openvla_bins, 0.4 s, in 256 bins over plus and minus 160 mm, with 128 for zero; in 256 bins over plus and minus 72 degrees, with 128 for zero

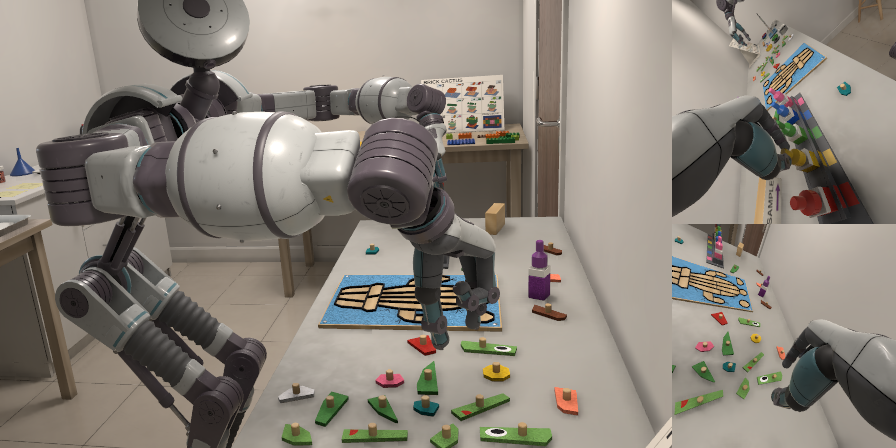R 152 125 802, 9 95 29, 76 -25 60, 25, tips 21 26 154, 23 89 155, 9 54 93. L 277 -95 1720, 28 93 24, 13 -29 95, 0, tips 19 -45 152, 26 -71 155, 9 -55 79. Base. Camera 557, -8 -95 -29

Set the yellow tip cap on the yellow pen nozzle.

128 128 128 128 128 128 54 128 128 128 128 128 128 128 128 128 129 132 129 128 128 128 0 129 128 128 128 128 128 128 127 127 128 128 128
